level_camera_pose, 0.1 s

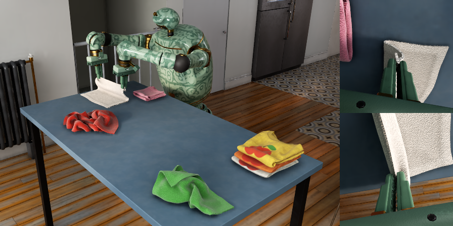R -400 660 2052, 9 99 -10, -75 0 -67, 5. L -242 657 1877, -9 99 11, -79 -1 -61, 4. Base. Camera 1553, 0 40 92, 100 0 0
R400665763509599490425500433005 L440664719491599511421499439004 B500500500

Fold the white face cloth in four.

R405664767509599491425501433003 L444664723491599511421500439003
